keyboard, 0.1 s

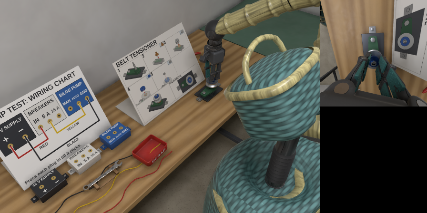R 186 931 1184, 0 100 0, -45 0 89, 24. Base. Camera 1874, -4 69 73, 100 6 0

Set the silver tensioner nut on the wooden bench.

> e13
